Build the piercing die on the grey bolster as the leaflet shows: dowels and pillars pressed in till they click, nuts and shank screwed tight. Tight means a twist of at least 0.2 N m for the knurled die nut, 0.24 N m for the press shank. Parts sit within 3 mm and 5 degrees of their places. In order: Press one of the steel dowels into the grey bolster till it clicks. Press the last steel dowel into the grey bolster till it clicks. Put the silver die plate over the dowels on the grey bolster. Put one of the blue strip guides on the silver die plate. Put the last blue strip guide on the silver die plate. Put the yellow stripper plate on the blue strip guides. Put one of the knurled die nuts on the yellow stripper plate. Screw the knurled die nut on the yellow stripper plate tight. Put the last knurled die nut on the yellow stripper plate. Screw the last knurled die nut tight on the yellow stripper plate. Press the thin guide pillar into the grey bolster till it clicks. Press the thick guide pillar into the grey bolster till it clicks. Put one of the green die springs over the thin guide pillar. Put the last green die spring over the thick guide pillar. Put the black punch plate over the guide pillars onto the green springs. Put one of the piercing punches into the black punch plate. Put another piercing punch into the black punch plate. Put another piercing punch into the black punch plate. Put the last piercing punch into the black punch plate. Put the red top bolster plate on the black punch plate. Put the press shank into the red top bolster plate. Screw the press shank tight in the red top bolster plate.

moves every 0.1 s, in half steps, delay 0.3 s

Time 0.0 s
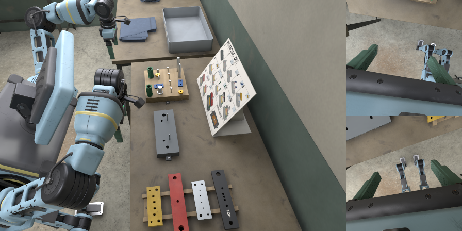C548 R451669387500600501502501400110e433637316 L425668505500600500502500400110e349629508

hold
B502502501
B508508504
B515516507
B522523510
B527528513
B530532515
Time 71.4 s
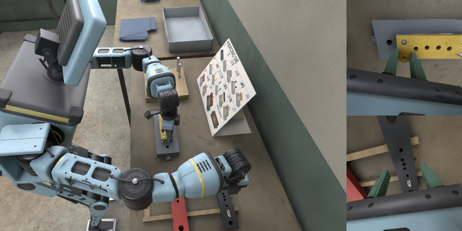C548 R545719346500600500599500510066e471663326 L491716414500600499523501597025e460663485

hold
hold
hold
L500500500500452500510
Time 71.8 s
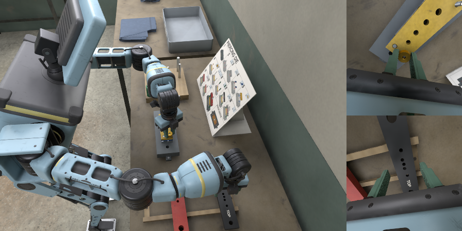C548 R545719346500600500599500510066e471663326 L491716414500600499583500556025e460663485

L500500500500402500500e500498500
L500500500500382500500
L500500500500380500500
L500502500500380500500e502502496
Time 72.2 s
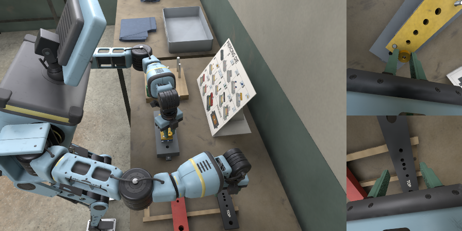C548 R545719346500600500599500510066e471663326 L491716414500600499576500565026e460663485

L500500500500380500500
L500500500500380500500
L500500500500382500500e500502500
L500500500501380502500
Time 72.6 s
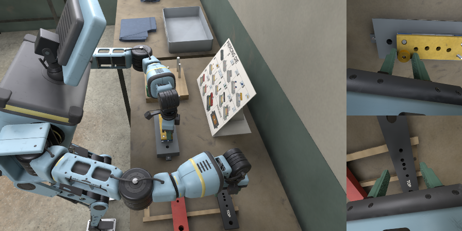C548 R545719346500600500599500510066e471663326 L491716414501600499498501600035e460663485

L500500500501380502500
L500500500500382500500e500502500
L500500500500382500500
L500500500500380500500
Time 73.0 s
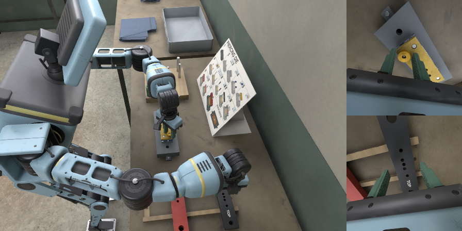C548 R545719346500600500599500510066e471663326 L491716414501600499421501562035e460664485

L500502500500380500500e500504500
L500500500500380500500
L500498500500380500500
L500500500500380500500
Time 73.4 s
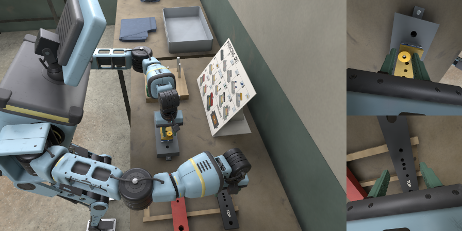C548 R545718346500600500599500510066e471663326 L491716414500600499402500478035e460665485

L500500500500382500500e500502497
L500500500500380500500
L500500500500380500500
L498502501501380502500e500506497
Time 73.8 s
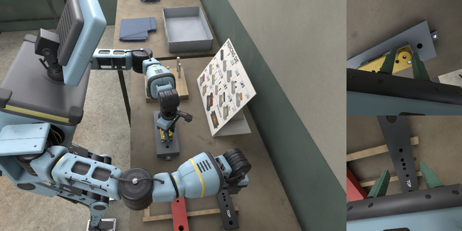C548 R545719346500600500599500510066e471663326 L491716414501600499455499411035e460667485

L500500500500382500500
L500500500500382500500
L500500500500380500500e500506500
L500500500500380500500
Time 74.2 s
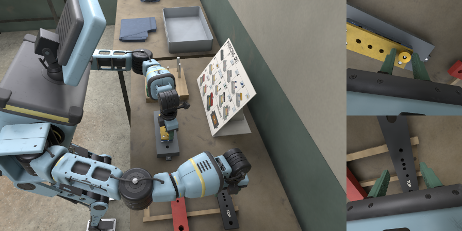C548 R545719346500600500599500510066e471663326 L491716414500600499541499409035e460668485

L500500500500388500500
L499500498500430500500
L500500500500474500500
L500500500
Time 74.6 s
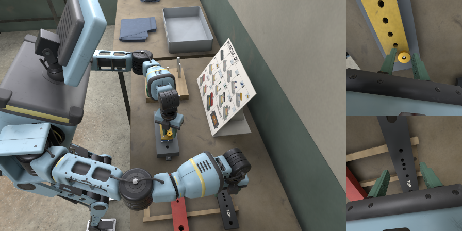C548 R545719346500600500599500510066e471663326 L491716414500600499596499473035e460669485

hold
L500500500500510500483
L500500500500550500500e502490499
L500500500500594500500
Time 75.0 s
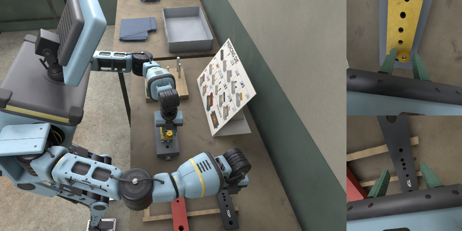C548 R545719346500600500599500510066e471663326 L491716414500600499600500505035e460670485

L500500500500614500500
L500500500500618500500e502490499
L499500498500620500500
L497500500500620500490
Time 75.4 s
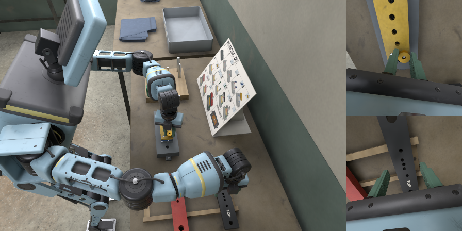C548 R545718346500600500599500510066e471663326 L491716414500600499595499470025e460669485

L498500501500620500500e501490502
L498500501500620500500
L498500501500620500500
L498500501500620500500e500492503
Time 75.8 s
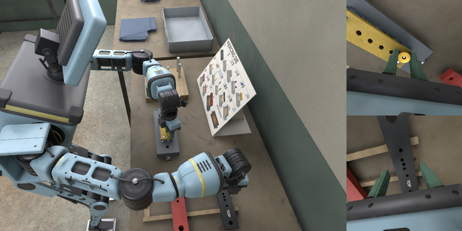C548 R545719346500600500599500510066e471663326 L491716414501600499537499407025e460668485

L498500501500620500500
L498500501500620500500
L498500501500618500500
L500500503500620500500e501492502
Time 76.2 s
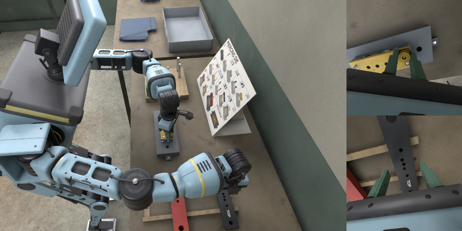C548 R545719346500600500599500510066e471663326 L491716413501600499452500412025e460666485

L500500503500620500500
L500500503501620502500
L500500503501620502500e500494500
L500500503500620500500
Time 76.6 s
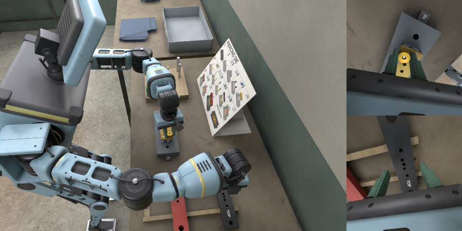C548 R545719346500600500599500510066e471663326 L491716413501600499402501482025e460665485

L500500503500618500500
L501500502501618502500e500494500
L501500502501620502500
L501500502500620500500
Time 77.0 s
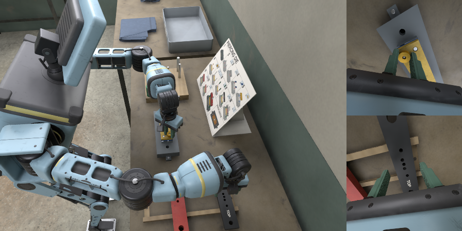C548 R545718346500600500599500510066e471663326 L491716413501600499424501565025e460664485

L501500502500620500500e500494500
L501500502500620500500
L501500502500620500500
L501500502500612500500
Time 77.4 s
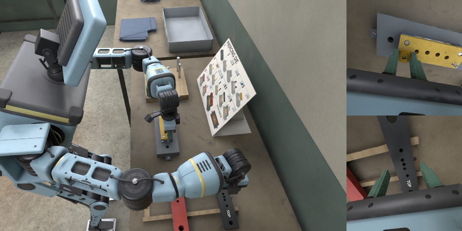C548 R545719346500600500599500510066e471663326 L491716413500600499502501600025e460664485

L503500500500570500500e500494500
L502500499500526500500
hold
hold
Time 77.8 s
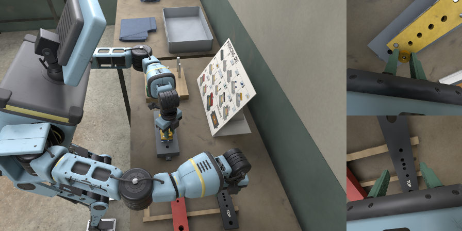C548 R545719346500600500599500510066e471663326 L491716414500600499577500564025e460663485

L500500500500452500510
L500500500500404500500
L500500500500384500500e500500500
L500500500500382500500
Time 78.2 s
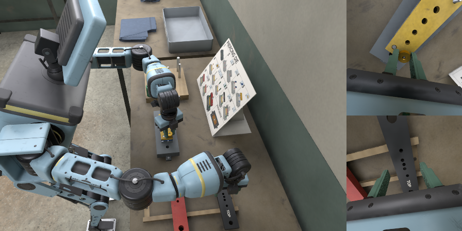C548 R545719346500600500599500510066e471663326 L491716414500600499584500554025e460662485

L500498500500384500500
L500500500500384500500
L500500500500384500500e502498496
L500502500500384500500
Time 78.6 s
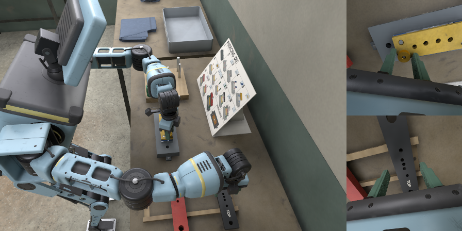C548 R545718346500600500599500510066e471663326 L491716414500600499522501598035e460663485

L500500500500384500500
L500500500500384500500
L500500500501382502500e500500497
L500500500501384502500
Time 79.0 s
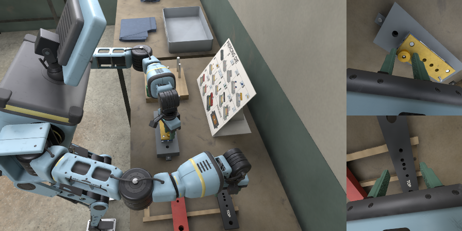C548 R545719346500600500599500510066e471663326 L491716414501600499441501580035e460664485

L500500500500384500500
L500500500500384500500e500504500
L500500500500384500500
L500500500500384500500
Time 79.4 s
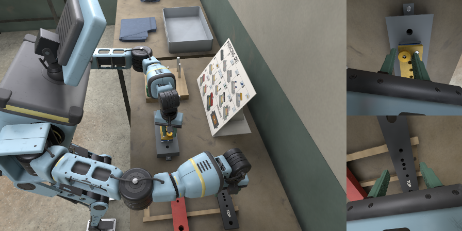C548 R545719346500600500599500510066e471663326 L491716414500600499400500507035e460664485

L499500498500384500500e500502500
L500500500500382500500
L500500500500382500500
L500500500500384500500
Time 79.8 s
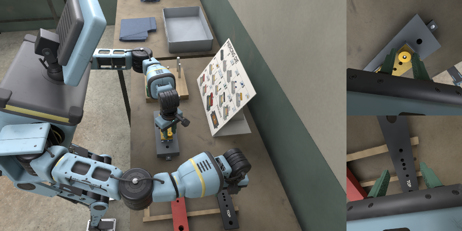C548 R545719346500600500599500510066e471663326 L491716414501600499429500429035e460666485

L500500500500384500500e500504497
L500500500500384500500
L500500500500384500500
L500502500500392500500e500506497
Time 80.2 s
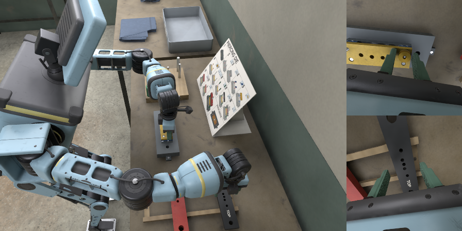C548 R545719346500600500599500510066e471663326 L491716414501600499508499400035e460667485

L500500500500430500500
hold
hold
hold
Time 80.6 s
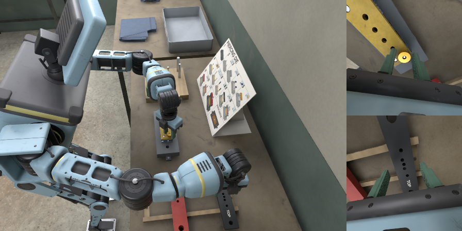C548 R545719346500600500599500510066e471663326 L491716414501600499580499440035e460669485

L500502500500548500483
L500500500500596500500
L500500500500614500500e501490502
L498500501500616500500
